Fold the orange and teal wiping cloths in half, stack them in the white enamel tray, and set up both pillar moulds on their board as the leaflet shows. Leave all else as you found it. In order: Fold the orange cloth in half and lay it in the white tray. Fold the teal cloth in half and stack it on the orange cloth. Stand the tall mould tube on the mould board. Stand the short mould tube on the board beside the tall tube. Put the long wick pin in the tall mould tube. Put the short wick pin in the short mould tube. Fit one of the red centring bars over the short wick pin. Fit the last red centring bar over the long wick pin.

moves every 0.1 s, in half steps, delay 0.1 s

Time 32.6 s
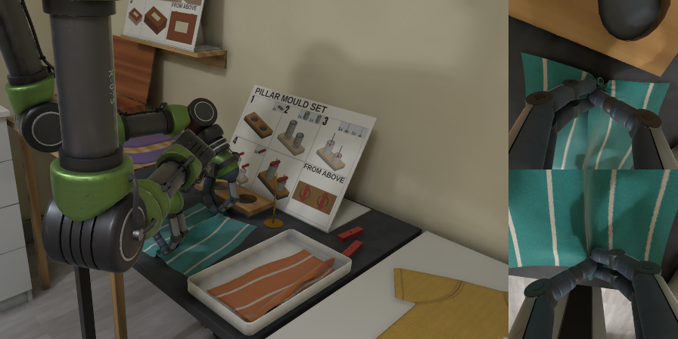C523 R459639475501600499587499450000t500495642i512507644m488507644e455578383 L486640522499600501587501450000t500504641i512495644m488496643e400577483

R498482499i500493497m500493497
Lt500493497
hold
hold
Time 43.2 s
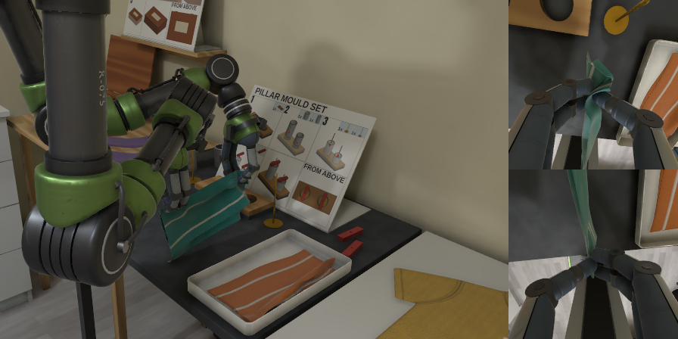C523 R464613469500600501568500427000t500496642i512507644m488508644e452577376 L498612506499600501573501432000t500507643i512492645m488492645e408575483

hold
hold
hold
hold
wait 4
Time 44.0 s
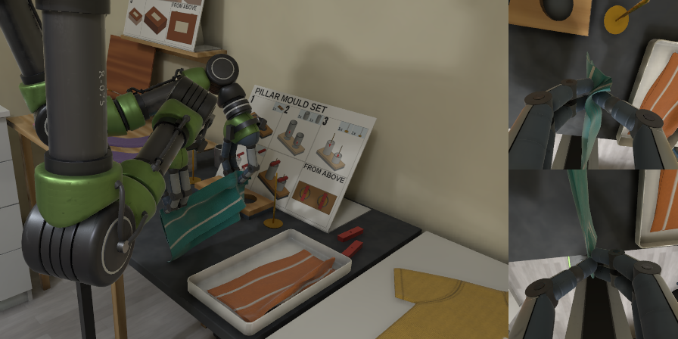C523 R464613469500600501568500427000t500496642i512507644m488508644e452577375 L498613506499600501573501432000t500507643i512492645m488492645e408575483

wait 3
R511490486502498501500 L514490483502500501500
R525482474502496501500 L530482468503502502500
R543476458502494501500 L550476450505504504500
R555478449503494500500 L563478440506504502500
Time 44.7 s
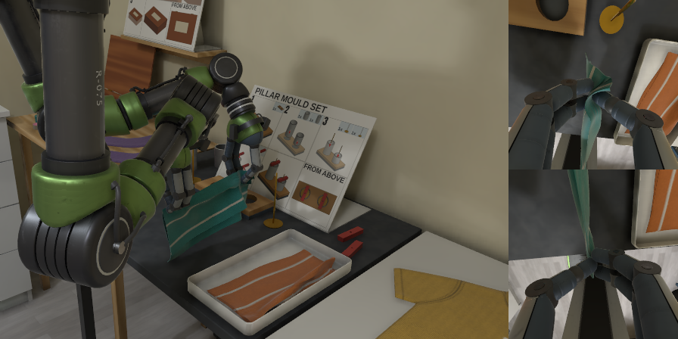C523 R467610466500600501570501428000t500496642i512507644m488508644e451577374 L501611502498600502572503431000t500507643i512492645m488492645e411574483

R565484444 L572482435506504499500
R569494442504500498500 L575492434506504499500
R567504444505502497500 L575504437507504498500
R563518446505502497500 L570516441507504498500
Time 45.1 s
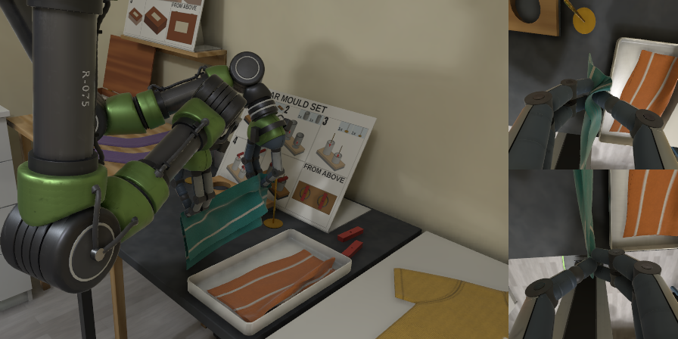C523 R478609457500600504570503429000t500496642i512507644m488508644e446576372 L514609492497600506571506430000t500507643i512492645m488492645e420571482

R556534452507502498500 L559532447508502496500
R545548459507502498500 L549546454507502498500
R537554460507502498500 L539554460507500498500
R534554460507500498500 L535554462507500498500
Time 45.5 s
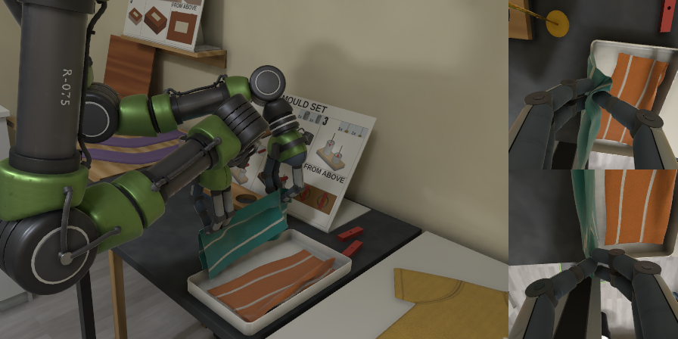C523 R487616450501600508570505429000t500496642i512507644m488508644e440575371 L523616484498599510570509429000t500507643i512492645m488492645e426569479

R535550459507500498500 L535550462507500498500
R538548459506500499500 L536546457
R538544459504500498500 L538544459504500498500
R538542459503500500500 L539542457504500498500
